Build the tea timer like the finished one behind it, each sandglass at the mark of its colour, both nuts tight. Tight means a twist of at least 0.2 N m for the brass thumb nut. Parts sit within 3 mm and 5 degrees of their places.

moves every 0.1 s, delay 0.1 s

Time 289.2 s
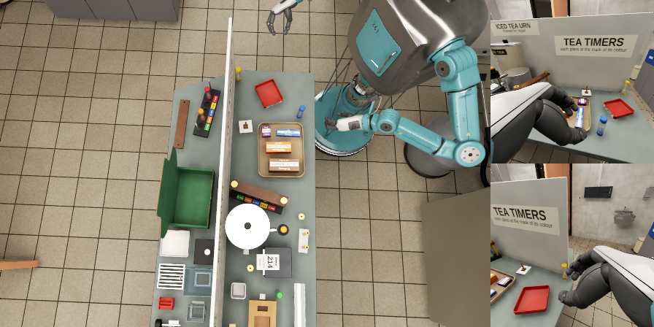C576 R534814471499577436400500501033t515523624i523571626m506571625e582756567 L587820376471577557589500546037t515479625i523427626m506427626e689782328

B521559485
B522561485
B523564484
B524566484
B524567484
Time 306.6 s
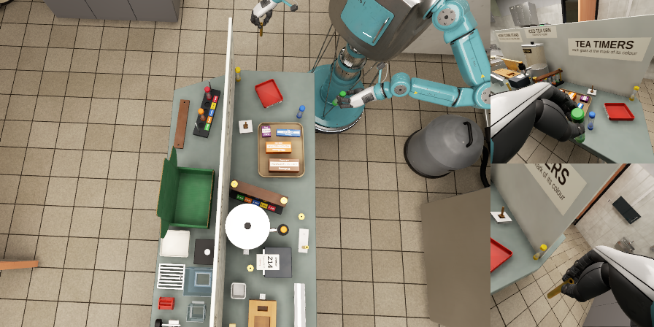C576 R514818485500600500404500471004t516536624i524554626m506555625e531777565 L595815399456578544571500571017t515471625i525439626m506440625e706771378

B501467517
B502462519
B502458521
B502454523
B502451525
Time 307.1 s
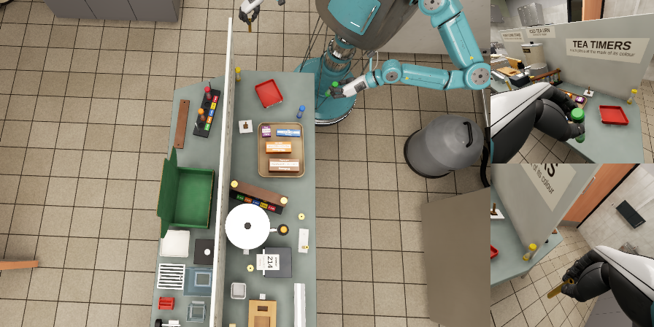C576 R501818490500600500407500464004t516536624i524554626m506555625e513777571 L588815410453578541565500576017t515471625i525439626m506440625e700771396

B503447527
B504444529
Rt502513495 B504441531
B503438532
B503435533
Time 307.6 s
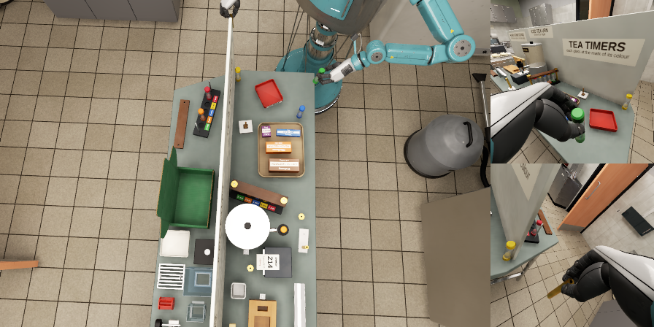C576 R480818496500600500411500454004t515536624i524554626m506555625e484778577 L575815426449578535557500582017t515471625i525439626m506440625e688771424

B504433534
B505431535
B505429536
B505428537
B504427537
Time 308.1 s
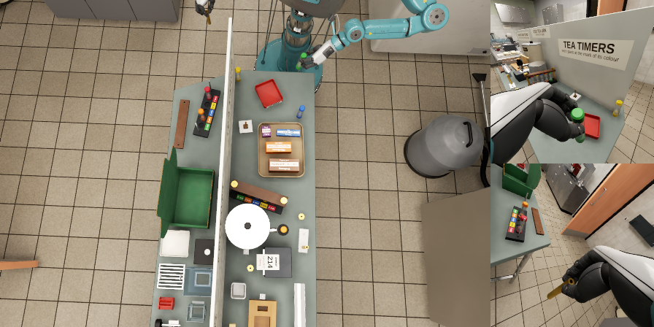C576 R453818500500600500418500443004t515535624i524554626m506555625e447778581 L557815443444578528545500589017t515471625i525439626m506440625e670771456

B504426538
B505426538
B505426538
B505426538
B505426538
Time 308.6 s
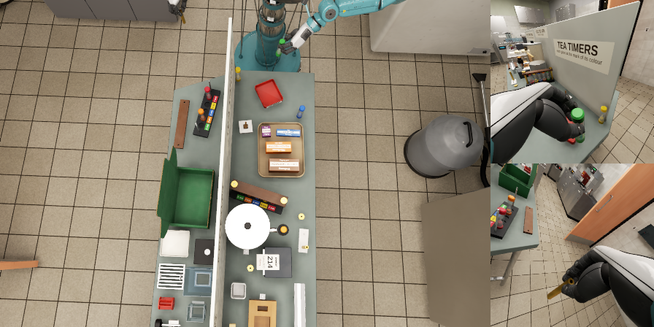C576 R424818501500600500427500431004t515535624i524554626m506555625e407778580 L535815460441578520532500595017t515471625i525439626m506440625e645771488

B505426538
B505427537
B505429537
B504431536
B504432535
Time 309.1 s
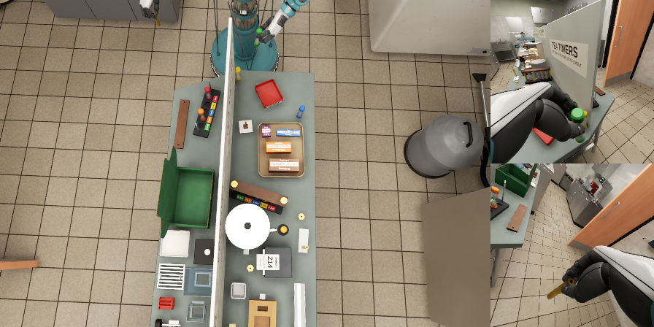C576 R396818497500600500438500422004t515535624i524554626m506555625e367777573 L512815472439578511518500598017t515471625i525439626m506440625e616771516

B504434533
B504437532
B503440531
B503443529
B503446527
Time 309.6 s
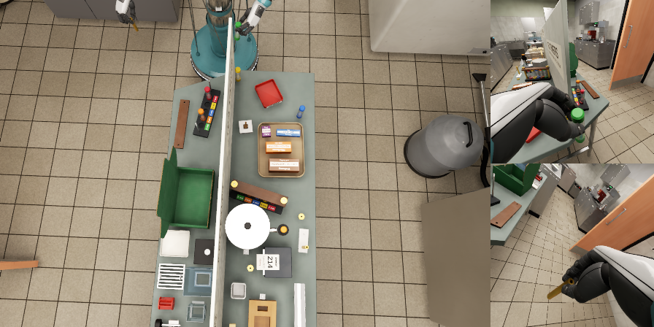C576 R372818490500600500448500415004t515535624i524554626m506555625e333777562 L490815480438578504506500600017t515471625i525439626m506440625e588771537

B503449526
B502453525
B502457522
B502461520
B502465518
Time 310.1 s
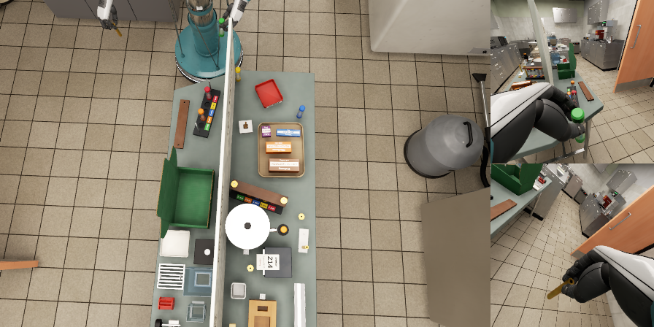C576 R354818484500600500456500410004t515535624i524554626m506555625e308777551 L473815484438578498496500600017t515471625i525439626m506440625e564771550

B501469516
B501474513
B501478511
B501483509
B500488506
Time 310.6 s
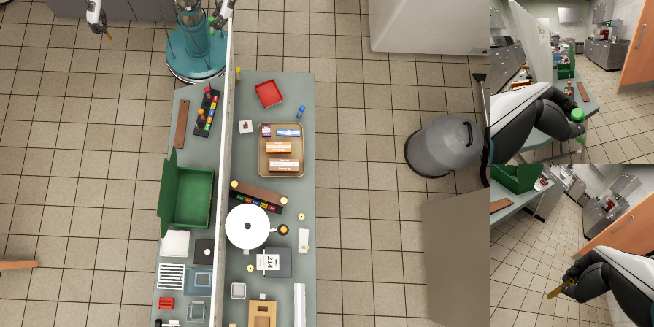C576 R345818479500600500461500408004t515535624i524554626m506555625e294777543 L463815486438578495491500600017t515471625i525439626m506440625e549771557

B500493504
B500496502
B503496504
B508491509
B514483515
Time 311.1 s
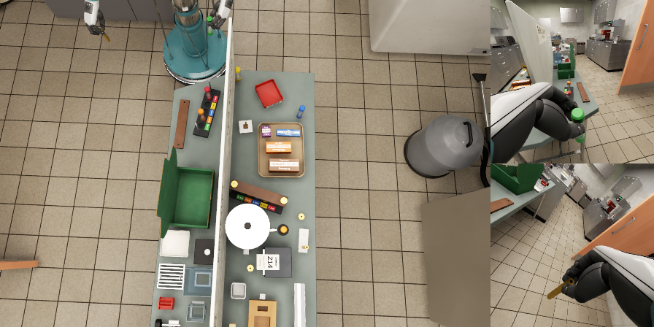C576 R343817477500600500462500407004t515535624i524554626m506555625e291777540 L461815486438578493489500599017t515471625i525439626m506440625e546771559

B519476521
B524470528
B529465533
B534460538
B537456542
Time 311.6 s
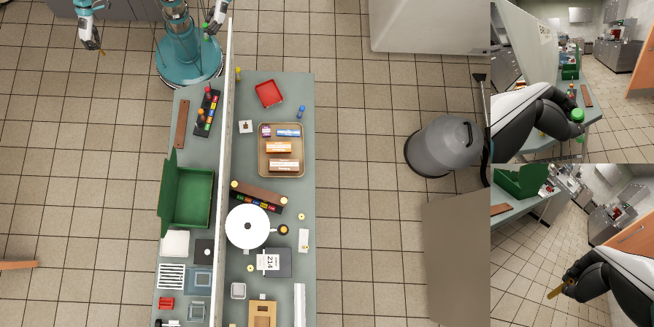C576 R339817457500600500472500404004t515535624i524554626m506555625e282777517 L456815477439578487480500598017t515471625i525439626m506440625e534771558

B540453545
Lt504485495i497512496m501504498 B543450548
B545448550
B545448550
B545448550
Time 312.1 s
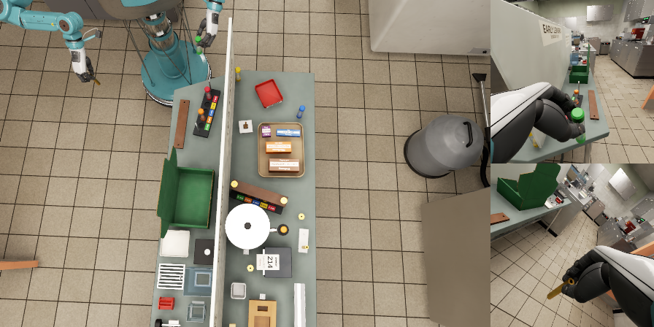C576 R338818419500600500489500401004t515535624i524554626m506555625e271778470 L449815460442578477462500593017t516471624i525439626m507440625e512771555

B545448550
B544450549
Rt504513496 B541452546
B538455542
B534459539
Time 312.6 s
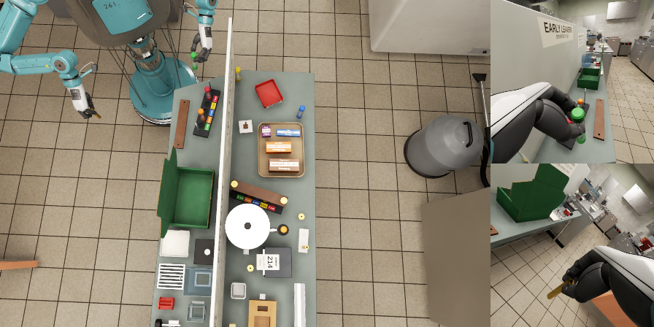C576 R344818382500600500508500400004t515535624i524554626m506555625e269778419 L445815442447578467446500584017t516471624i525439626m507440625e490771547

B530465534
B525470529
B520475523
B515481518
B510488511
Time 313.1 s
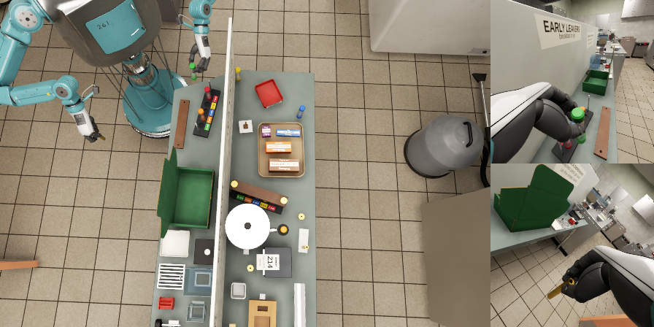C576 R350818359500600500519500402004t515535624i524554626m506555625e272777385 L445815431452578461437500578017t516471624i525439626m507440625e476771539

B504495505
hold
hold
hold
hold
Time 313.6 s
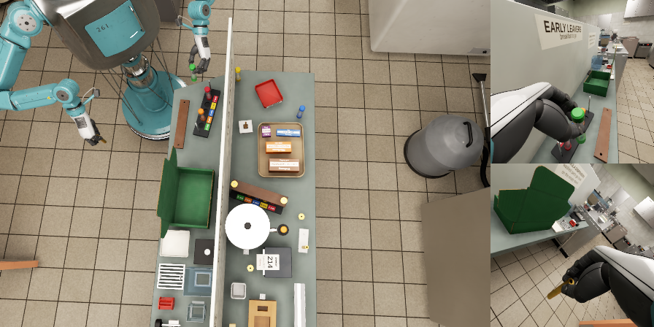C576 R352818357500600500520500402004t515535624i524554626m506555625e273777380 L445815430452578460436500577017t516471624i525439626m507440625e474771538

hold
hold
L495501497500499500500
L489502493500498500500
L479505487501496500500t502485496
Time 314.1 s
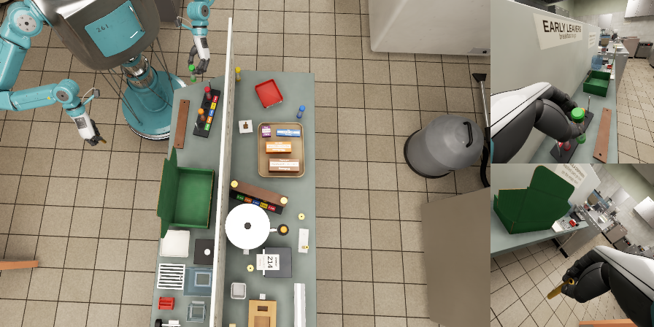C576 R352818357500600500520500402004t515535624i524554626m506555625e273777380 L443816429452578460435500576017t516471624i525439626m507440625e474772537

L471507481501493499500
L461509476501491499500
L455510473501490499500
L452512474501490500500e466552448
L453514476501490499500e461544450
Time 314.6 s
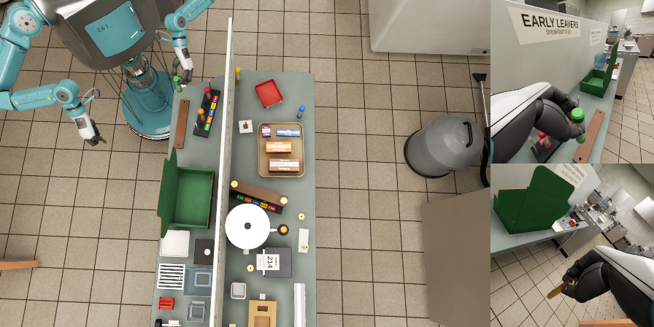C576 R352818357500600500520500402004t515535624i524554626m506555625e273777380 L425820418459579455425499567017t516471624i525439626m507440625e466794520

L461516475501490499500e460535455
L471518473502490499500e462526462
L491520472502490499500e473515471
L510520471501490499500e485506480
L529518473501490500500e497500487
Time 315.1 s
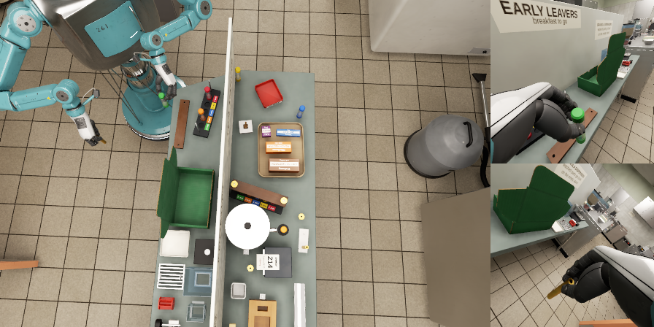C576 R351818357500600500520500402004t515535624i524554626m506555625e273777380 L412829404469581451415499552017t516471624i525439626m507440625e448811499

L541515477501490500500e504496492
L548514481501490499500e508494495
L551513484501490499500e509493495
L548514487501490499500e507494496
L543516489501490499500e504496495
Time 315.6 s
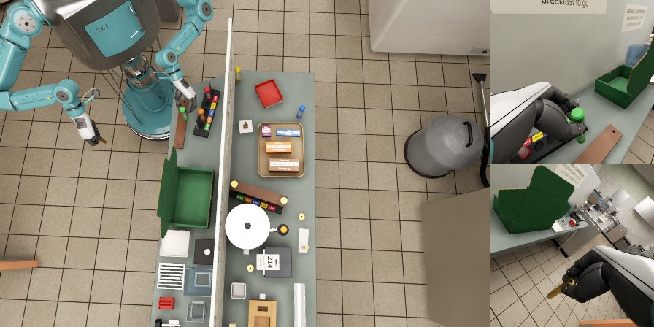C576 R352818357500600500520500402004t515535624i524554626m506555625e273778380 L435837393479583448407499536017t516471624i525439626m507440625e449809494

L531519492501492499500
L521519494501494499500
L510515497500496500500
Rt502513496i498491496 L504511500500498500500
hold
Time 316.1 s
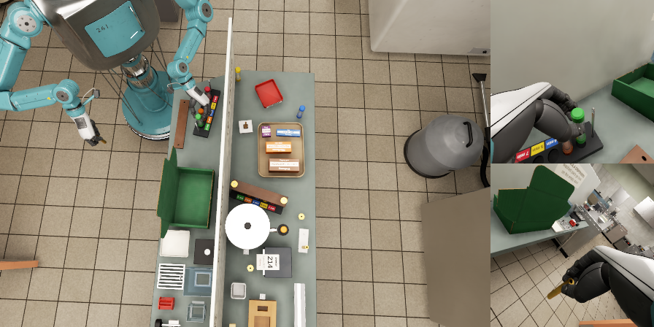C576 R352818357500600500520500402004t515535624i524554626m506555625e273778380 L447846389485584447403499525017t516471624i525439626m507440625e449808492

L499502500
hold
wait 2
L500501501
L500503501
L500506501
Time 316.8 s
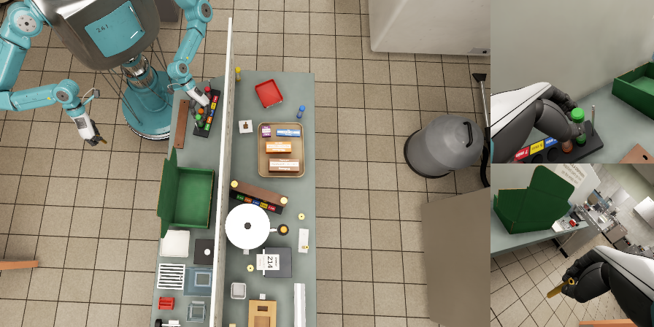C576 R352818357500600500520500402004t515535624i524553626m506555625e273778380 L447847390486584447403499525017t516471624i525439626m507440625e448809492

L500508500
L500508500
L500507500
L500506500
L500504500
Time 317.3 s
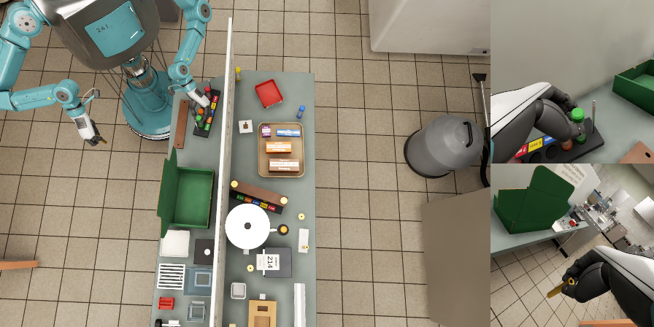C576 R352818357500600500520500402004t515535624i524553626m506555625e273778380 L447851390486584447403499525017t516471624i525439626m507440625e447810493

hold
hold
R506500502500498500500 Lt501488497i498509497m500502499
R513499503500496500500 L500499500t500496499i499503499m500501500
R526499506500493499500 Lt500501500i500499500m500499500
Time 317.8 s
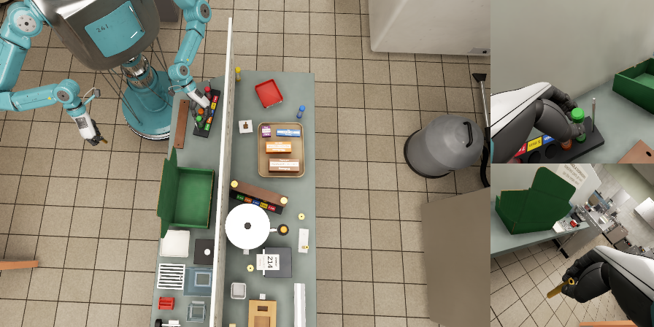C576 R353818358500600500522500402004t515535624i524553626m506555625e274778380 L447852390486584447403499525017t516471624i525439626m507439625e447810493

R537499509500491499500 Lt500501500i500499500m500499500
R547499512500488498500 Lt501502500i500498500m500498500
R553498514499486498500t504513496 Lt501502500i500498500m500497500
R556498515499484498500 Lt501506500i500493499m500493500
R557498515499484498500e547509495 Lt500510500i499488499m500488500
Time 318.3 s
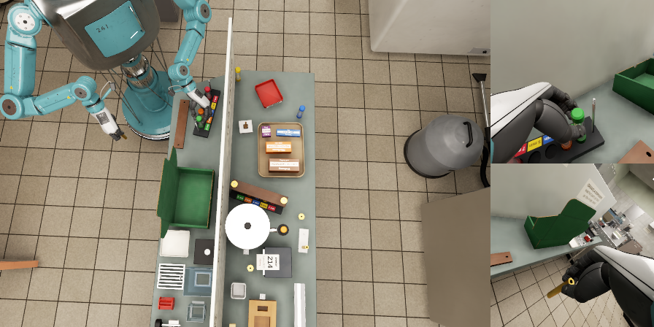C576 R375817363502600500541499409004t515535624i524553626m506555625e291787377 L447852390486584447403499525023t516474625i525436626m507437625e447810493

R557499514500484498500e546505496 L500496500t499509500i499488499m500489500
R557498514500485498500e545503499 L500491500t499504500i499493500
R556498515500485498500e544502502 L500481501500501500500
R556498515500485498500e543500503 L499471503500503500500
R557499515500484498500e543498504 L499464507499506501500e518490506
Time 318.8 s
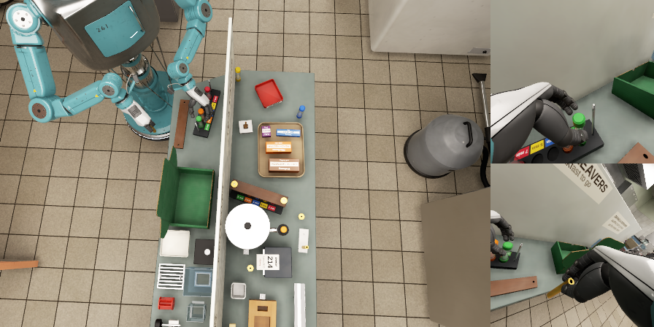C576 R405816370505600500565497424004t516535624i525553626m506555625e315790375 L447846390485584447403499526043t515482625i524424626m507425625e448809493

R557498514499484497500e542495506 L499462512499507501500e521487512
R556498514499485497500 L500467523499508501500
R554499514500486497500 L501475534499510501500
R548501512500487498500 L502486545499511501500
R539502509500489498500 L504492551499510501500
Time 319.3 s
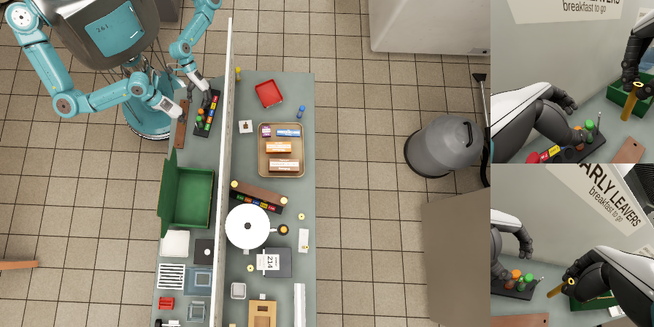C576 R434816378508600501583494444004t516535624i525553626m506555625e338788379 L447830402477582448408499539043t515482625i524424626m507425625e458803502

R526503506500493498500 L505496554499510501500
R514504503500496499500 L505497554499510501500e519463561
R506504501 L506499554499510501500e517453559
R502503500 L507500554499510501500
L510501554499510501500
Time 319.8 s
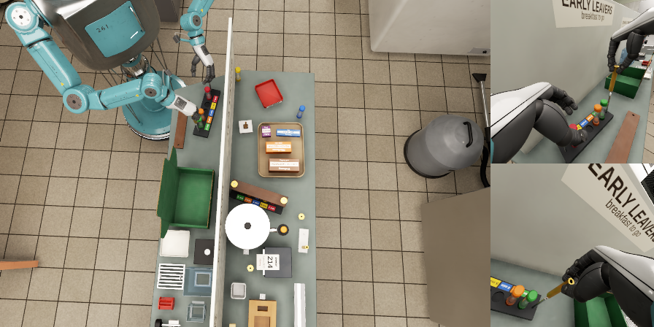C576 R444818380509600502588493452004t516535624i525553626m506555625e347786383 L449828430467581452417498555043t515482625i524424626m507425625e468787533

L512501553499510501500
L516503550499510501500
L518505546499510501500
L516505535500508501500
L511504522501505501500
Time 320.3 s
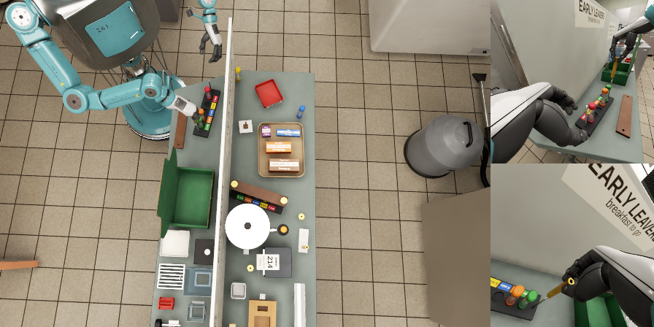C576 R444818380509600502588493452004t516535624i525553626m506555625e347786383 L457829456458580456427499569043t515482625i524424626m507425625e471753551

L510502513500503500500
Re500499500 L510502512500502500500e496494506
L509503512500503500500
L509502512499503500500
L509503513500503500500
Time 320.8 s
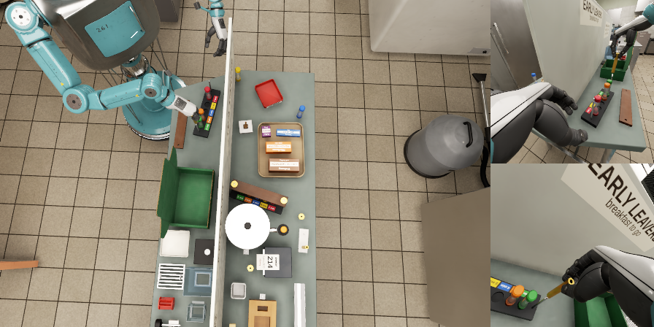C576 R444818380509600502588493452004t516535624i525553626m506555625e347786383 L462831463455579459432499573043t515482625i524424626m507425625e470745553

Re500500500 L510502510e492504511
R500500500e500500500 L509502507e491508512
Re499499499 L507501504500501500500e491511511
Re499499499 L505502504500502500500e492511510
Re499499499 L505502504500502500500e493510508
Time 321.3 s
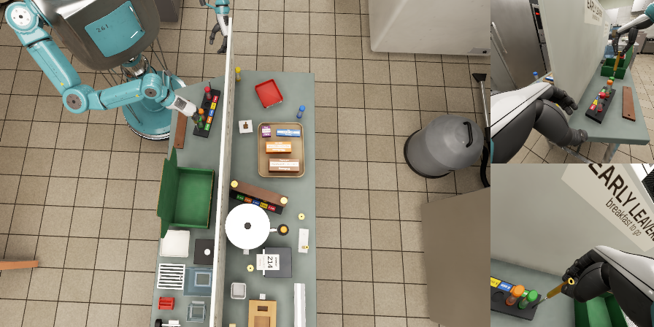C576 R444818380509600502588493452004t516535624i525553626m506555625e347786383 L466832467454579460434499575043t515482625i524424626m507425625e466747558

L507502504
L506501503500501501500
L505501503500502501500
L506502503
L506502504500501500500
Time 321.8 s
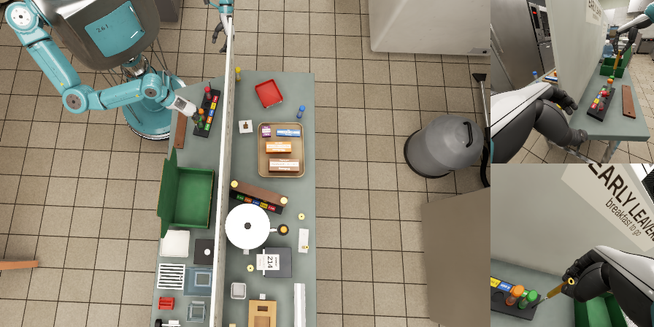C576 R444818380509600502588493452004t516535624i525553626m506555625e347785382 L469832469452579462436498577043t515482625i524424626m507425625e463751561

L506501504499502500500
L506501503
L507501503500501500500
L506502504500501500500
L514504504500503500500
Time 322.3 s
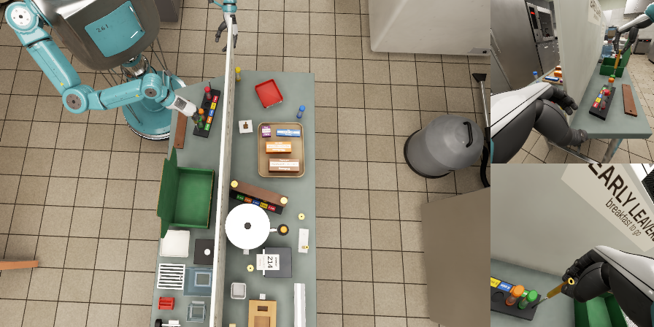C576 R444818380509600502588493452004t516535624i525553626m506555625e347785382 L472833471451579463438498578043t515482625i524424626m507425625e462754563

L529507502500506500500e514503484
L539509498499508501500e528494468
L541510489499509501500e537487452
L538510479499509500500e535491443
L530510468499509500500e529504443
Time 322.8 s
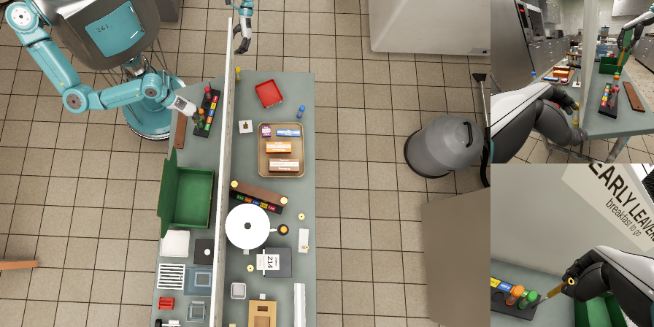C576 R444818380509600502588493452004t516535624i525553626m506555625e347785382 L488837469446578468448499585043t515482625i524424626m507425625e471752551

L519512462499508501500e520514449
L510511464499507500500e512516460
L503509471499505500500e506514472
L500507483
L499505492500501500500
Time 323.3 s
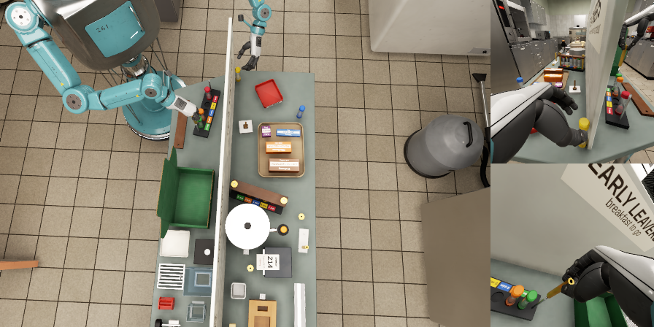C576 R444818380509600502588493452004t516535624i525553626m506555625e347785382 L494842453441576474460500591043t515482625i524424626m507425625e481758527

L500503497
hold
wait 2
R500501500
R500503500499500501500
R500505500
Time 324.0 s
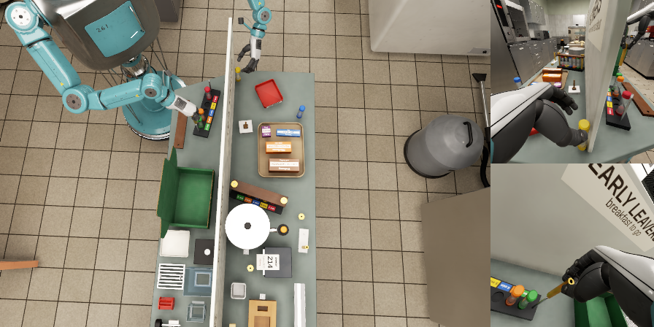C576 R444818380509600502588493452004t516535624i525553626m506555625e347785382 L494843451441576474460500592043t515482625i524424626m507425625e481759524

R500506501499500501500
R500507501500500501500
R500507500
R500507500
R500506500
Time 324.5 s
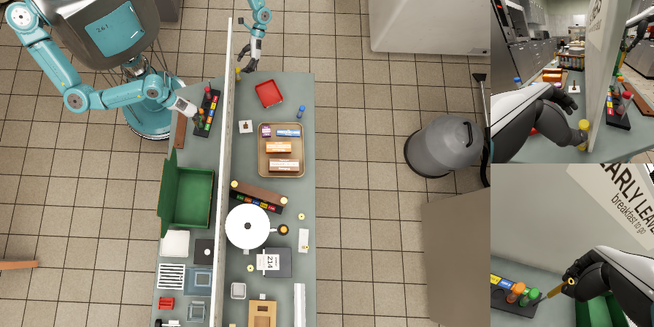C576 R444821380507600501588494452004t516535624i525553626m506555625e347786383 L494843451441576474460500592043t515482625i524424626m507425625e481759524

R500505500
R500503500
hold
R500500500
hold
hold
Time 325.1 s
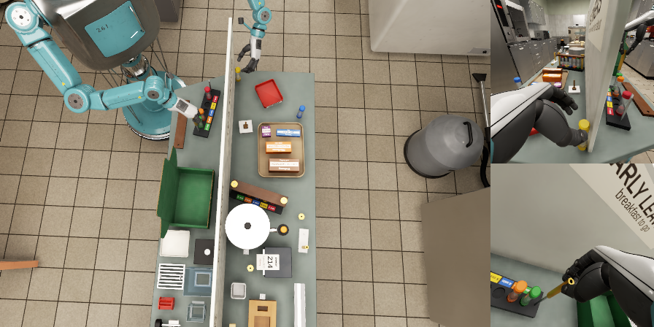C576 R444824380507600501588494452004t516535624i525553626m506555625e347787384 L494843451441576474460500592043t515482625i524424626m507425625e481759524

R500502500 L499503499500503500500
R500507500 L498506497500506500500
R500515500 L496511495500508500500
R500522500 L495516495500508500500
R500528500 L493518496500506500500
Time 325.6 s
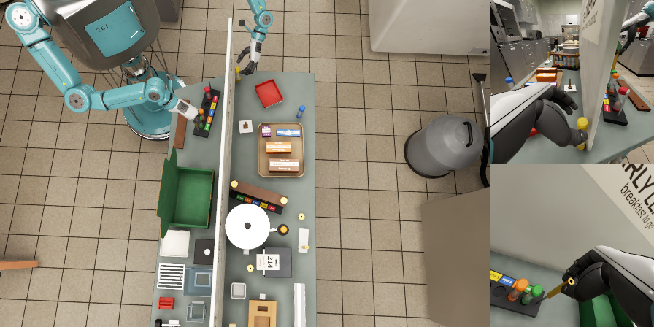C576 R444828380507600501588494452004t516535624i525553626m506555625e347788385 L493847450439576480468500595043t515482625i524424626m507425625e481761520

R500533500 L493518497
R500534500 L494515498
R500533500 L496510499
R500526500 L497505499
R500520500499500500500
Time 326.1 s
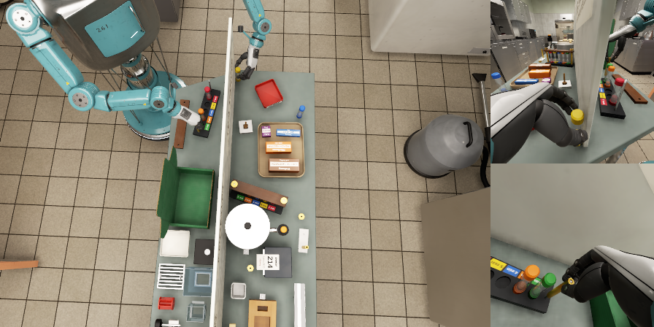C576 R444845380507600501588494452004t516535624i525553626m506555625e346794389 L490854449438576482472500596043t515482625i524424626m507425625e481767515

R500512500 L500500500
R500507500
hold
hold
Rt502510497i498493498m499497499 L500501500t500496500i500504500m499503500
R500500500t501503499i499498499m500499499 Lt500494500i500506500m499505500
